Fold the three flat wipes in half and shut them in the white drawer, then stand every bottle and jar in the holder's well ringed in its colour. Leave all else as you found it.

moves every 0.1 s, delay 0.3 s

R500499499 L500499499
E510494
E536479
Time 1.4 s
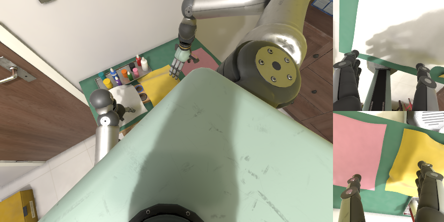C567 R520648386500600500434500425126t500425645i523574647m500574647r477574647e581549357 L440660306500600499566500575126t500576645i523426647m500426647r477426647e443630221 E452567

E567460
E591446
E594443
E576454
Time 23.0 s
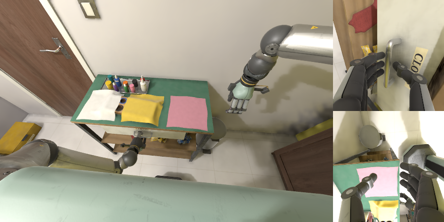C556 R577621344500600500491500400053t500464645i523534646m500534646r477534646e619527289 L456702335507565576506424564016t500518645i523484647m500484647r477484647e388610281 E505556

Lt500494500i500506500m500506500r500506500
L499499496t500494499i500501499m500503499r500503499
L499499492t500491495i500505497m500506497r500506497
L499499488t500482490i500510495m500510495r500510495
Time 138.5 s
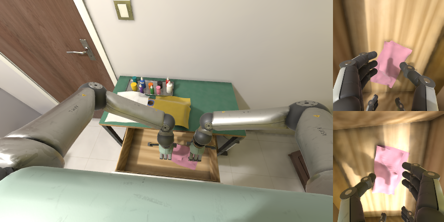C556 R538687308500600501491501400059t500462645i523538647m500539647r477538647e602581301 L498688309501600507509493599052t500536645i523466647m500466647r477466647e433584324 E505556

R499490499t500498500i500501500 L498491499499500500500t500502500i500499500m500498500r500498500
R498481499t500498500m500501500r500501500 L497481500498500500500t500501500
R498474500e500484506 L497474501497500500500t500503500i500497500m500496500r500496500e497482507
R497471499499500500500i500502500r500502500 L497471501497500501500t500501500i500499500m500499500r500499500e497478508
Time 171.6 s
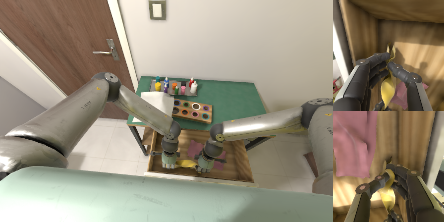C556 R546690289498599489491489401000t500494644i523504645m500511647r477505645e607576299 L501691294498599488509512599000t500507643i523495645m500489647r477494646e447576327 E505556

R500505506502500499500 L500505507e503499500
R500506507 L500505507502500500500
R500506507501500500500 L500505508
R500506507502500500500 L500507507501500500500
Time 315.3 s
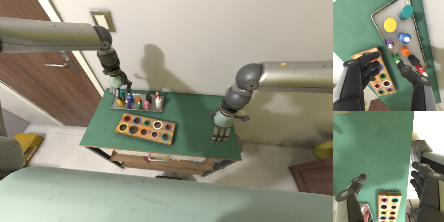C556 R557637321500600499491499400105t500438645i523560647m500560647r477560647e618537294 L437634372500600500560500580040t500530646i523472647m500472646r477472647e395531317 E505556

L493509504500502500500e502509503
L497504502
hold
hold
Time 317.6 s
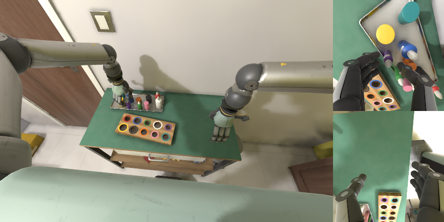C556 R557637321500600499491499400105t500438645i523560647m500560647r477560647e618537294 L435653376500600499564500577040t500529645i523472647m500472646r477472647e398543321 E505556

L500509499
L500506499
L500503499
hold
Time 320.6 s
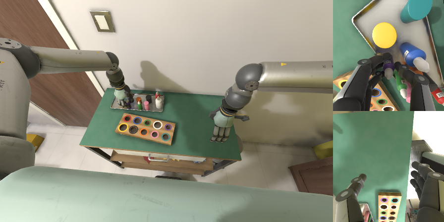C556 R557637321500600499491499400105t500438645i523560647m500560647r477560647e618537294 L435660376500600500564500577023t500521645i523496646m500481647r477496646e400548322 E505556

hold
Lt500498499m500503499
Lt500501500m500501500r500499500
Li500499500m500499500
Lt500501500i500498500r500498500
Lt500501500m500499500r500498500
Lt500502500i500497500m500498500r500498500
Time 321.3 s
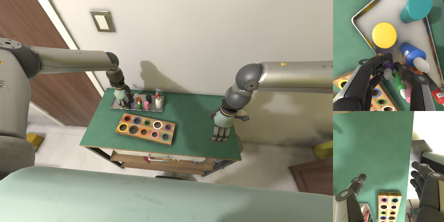C556 R557637321500600499491499400105t500438645i523560647m500560647r477560647e618537294 L435660376500600500564500577023t500521644i523499645m500480647r477498645e400548322 E505556

Lt500502500r500497500
Lr500498500
Lm500501500
Li500497501r500497501
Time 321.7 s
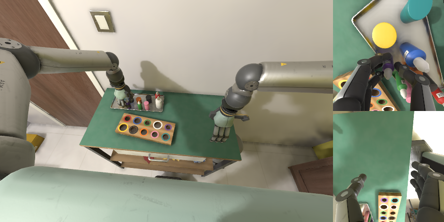C556 R557637321500600499491499400105t500438645i523560647m500560647r477560647e618537294 L435660376500600500564500577027t500523644i523496645m500478647r477496645e400548322 E505556

Li500493501m500503500r500493501
Lt500499501i500489501m500503500r500489501
Li500489501r500490501
Lt500498500i500492500
Lt500498500
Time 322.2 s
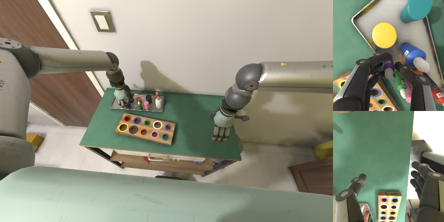C556 R557637321500600499491499400105t500438645i523560647m500560647r477560647e618537294 L435660376500600500564500577026t500524644i523492646m500480647r477491646e400548322 E505556

Lt500502500i500494500m500497500r500494500
Lt500507500i500491500m500492499r500491500
Lt500508500m500492499
Lt500504500m500495500
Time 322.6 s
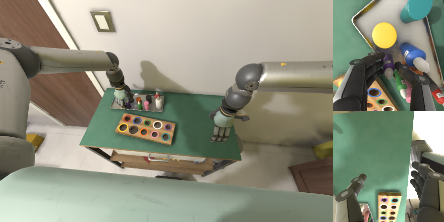C556 R557637321500600499491499400105t500438645i523560647m500560647r477560647e618537294 L435660376500600500564500577024t500523645i523482646m500481647r477483647e400548322 E505556

Lt500501500m500499500
Lt500499500
hold
hold
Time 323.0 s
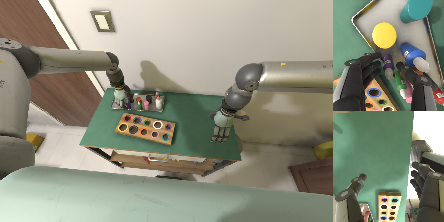C556 R557637321500600499491499400105t500438645i523560647m500560647r477560647e618537294 L435660376500600500564500577036t500528645i523474646m500474646r477474647e400548322 E505556

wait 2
Lt500496500i500503500m500503500r500504500
Lt500495500i500505500m500505500r500505500
Lt500495500r500505500
Lt500495500i500505500m500505500r500504500
Lt500497500i500501500m500501500r500502500
Lt500494498i500503499m500503499r500503499
Lt500499500i500499500m500500501r500501500
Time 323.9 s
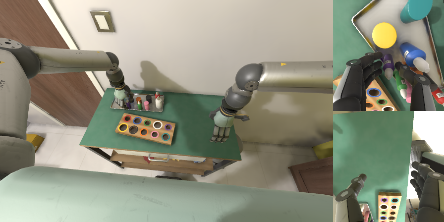C556 R557637321500600499491499400105t500438645i523560647m500560647r477560647e618537294 L435660376500600500564500577027t500523645i523479646m500479646r477479647e400548322 E505556

Lt500497499i500501500m500502500r500502500
Lt500495498i500503499m500504499r500503499
hold
Lt500495499i500503500
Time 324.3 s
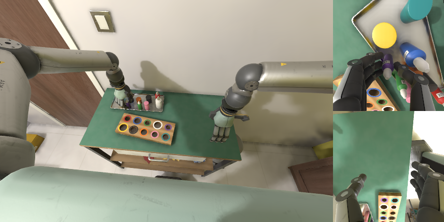C556 R557637321500600499491499400105t500438645i523560647m500560647r477560647e618537294 L435660376500600500564500577024t500521645i523480646m500479647r477481646e400548322 E505556

Lt500496499i500501500r500501500
Lm500505498
Lt500498499
Lt500498500m500504499
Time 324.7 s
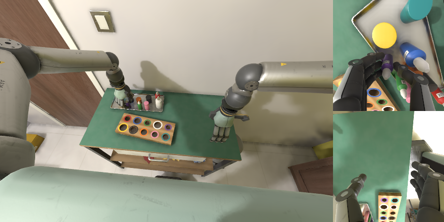C556 R557637321500600499491499400105t500438645i523560647m500560647r477560647e618537294 L435660376500600500564500577022t500519644i523483646m500479647r477483645e400548322 E505556

Lt500499500r500499500
Lm500504499
Li500499500
Lt500499500i500499501
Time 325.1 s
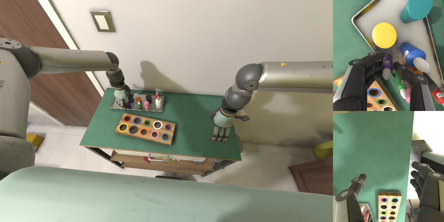C556 R557637321500600499491499400105t500438645i523560647m500560647r477560647e618537294 L435660376500600500564500577022t500519644i523483646m500479647r477484646e400548322 E505556

hold
hold
L500495498m500503500
L500490498t500499500
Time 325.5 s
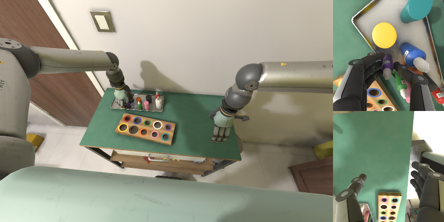C556 R557637321500600499491499400105t500438645i523560647m500560647r477560647e618537294 L435660376500600500564500577023t500520645i523482646m500479646r477483646e400548322 E505556

L500486499i500499500r500499501
L500484499m500502499
L501484499
L501484498t500499500
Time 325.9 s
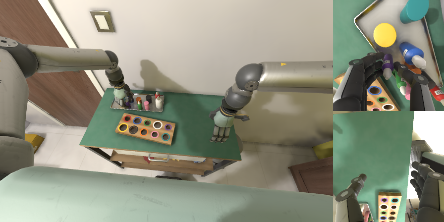C556 R557637321500600499491499400105t500438645i523560647m500560647r477560647e618537294 L434658376500600500564500577023t500520645i523482646m500479647r477483646e399547321 E505556

L501485494
L503484491
L506485485t500499500
L509485480500499500500m500501500
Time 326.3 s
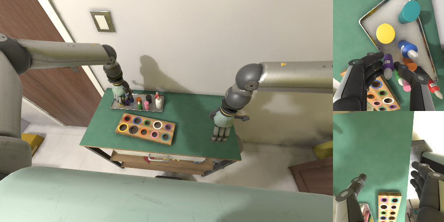C556 R557637321500600499491499400105t500438645i523560647m500560647r477560647e618537294 L435650375500600500564500577023t500521645i523481647m500480647r477482647e397542320 E505556

L512486476500498500500
L514487475e496491496
L515490476500499500500
L516493478500499500500
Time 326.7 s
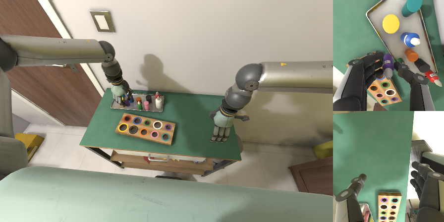C556 R557637321500600499491499400105t500438645i523560647m500560647r477560647e618537294 L438645369500600500563500577024t500521645i523481647m500479647r477482647e394539318 E505556

L519496480499498500500
L523499481
L529500482
L534500482500499500500
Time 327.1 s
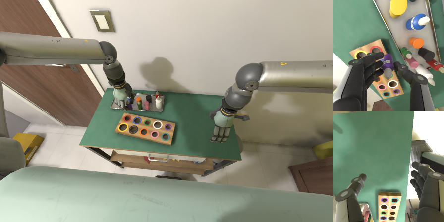C556 R557637321500600499491499400105t500438645i523560647m500560647r477560647e618537294 L444641359500600501562500579024t500521645i523481647m500479647r477482647e392536316 E505556

L539499481
L542500481500498500500
L543501482e533502515
L543501482e535501514
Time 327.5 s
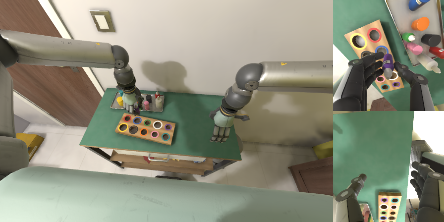C556 R557637321500600499491499400105t500438645i523560647m500560647r477560647e618537294 L458641352500600500560500580024t500521645i523481647m500479647r477482647e397537319 E505556

L542500483500499499500e536503512
L540501484
L536502487
L532502489500499500500
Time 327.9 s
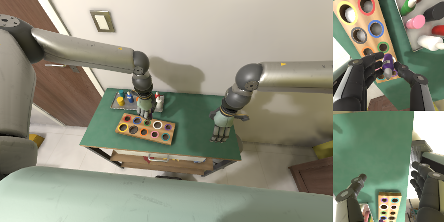C556 R556637321500600499491499400105t500438645i523560647m500560647r477560647e617537294 L479642343500600500559500581024t500521645i523481647m500479647r477482647e414538327 E505556

L524502491
L518502492
L512504494
L508507496
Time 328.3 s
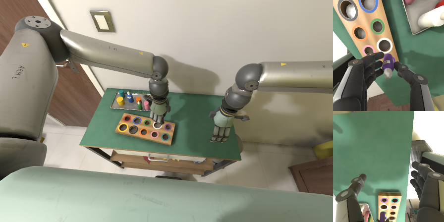C556 R556637321500600499491499400105t500438645i523560647m500560647r477560647e617537294 L493644338500600500557500582024t500521645i523481647m500479647r477482647e426540330 E505556

L505511497
L504513497
L503512498
L502509498
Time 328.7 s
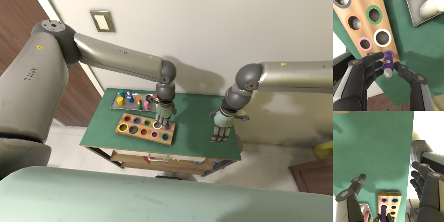C556 R556637321500600499491499400105t500438645i523560647m500560647r477560647e617537294 L498647337500600500558500582024t500521645i523481647m500479647r477482647e431543330 E505556

L501505498
hold
hold
hold
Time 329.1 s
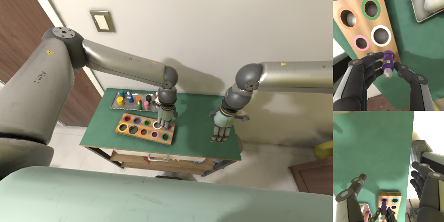C556 R556637321500600499491499400105t500438645i523560647m500560647r477560647e617537294 L499651336500600500558500582024t500521645i523481647m500479647r477482647e433545331 E505556

hold
hold
hold
L498499499
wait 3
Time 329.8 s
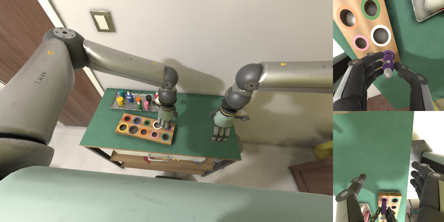C556 R556637321500600499491499400105t500438645i523560647m500560647r477560647e617537294 L499651336500600500558500582024t500521645i523481647m500479647r477482647e433546331 E505556

L499501499
L500502499
L500503499
L500504499
L499503499
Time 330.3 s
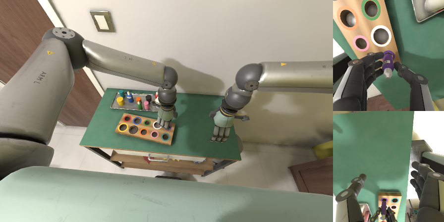C556 R556637321500600499491499400105t500438645i523560647m500560647r477560647e617537294 L499651336500600500558500582024t500521645i523481647m500479647r477482647e432546331 E505556

L499502499
hold
hold
hold
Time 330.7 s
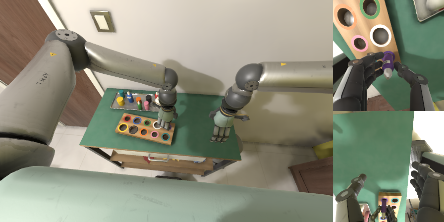C556 R556637321500600499491499400105t500438645i523560647m500560647r477560647e617537294 L499653336500600500558500582024t500521645i523481647m500479647r477482647e433547331 E505556

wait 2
L500499498
L501500498
hold
L500501499
L499502499
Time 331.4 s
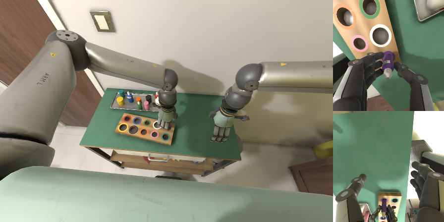C556 R556637321500600499491499400105t500438645i523560647m500560647r477560647e617537294 L499654336500600500558500582024t500521645i523481647m500479647r477482647e433547331 E505556

L499503499
L499502499
L499501499
hold
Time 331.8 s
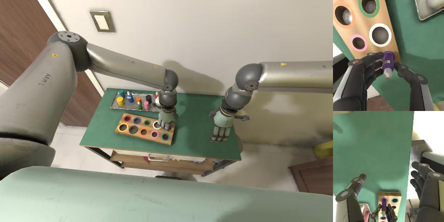C556 R556637321500600499491499400105t500438645i523560647m500560647r477560647e617537294 L500655336500600500558500582024t500521645i523481647m500479647r477482647e434548331 E505556

hold
hold
hold
hold
L499501499
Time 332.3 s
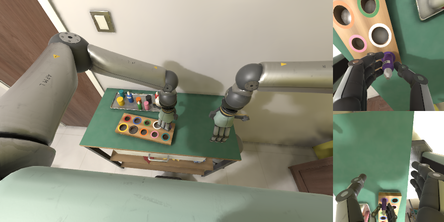C556 R556637321500600499491499400105t500438645i523560647m500560647r477560647e617537294 L499655336500600500558500582024t500521645i523481647m500479647r477482647e434549331 E505556

L499503499
L499504499
L500505499
L500506499
L499505499
L499504499
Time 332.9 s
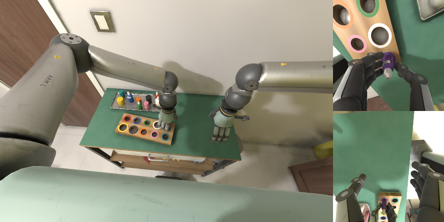C556 R556637321500600499491499400105t500438645i523560647m500560647r477560647e617537294 L499657336500600500558500582024t500521645i523481647m500479647r477482647e434549331 E505556

L499503499e503501501
Le503498501
hold
hold
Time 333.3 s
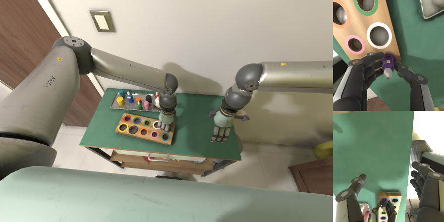C556 R556637321500600499491499400105t500438645i523560647m500560647r477560647e617537294 L500659336500600500558500582024t500521645i523481647m500479647r477482647e434551331 E505556

L499500500
L499501500
hold
hold
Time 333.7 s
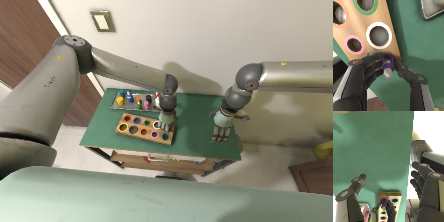C556 R556637321500600499491499400105t500438645i523560647m500560647r477560647e617537294 L500659336500600500558500582024t500521645i523481647m500479647r477482647e435550331 E505556

hold
Lm500501500
Lt500501500m500501500
Li500499500m500499500r500499500
hold
Lt500502500i500498500m500498500r500498500
Li500498500m500498500r500498500
Lt500506500i500495500m500495500r500494500
Lt500507500i500493500m500493500r500492500
Lm500495500
Lm500498500
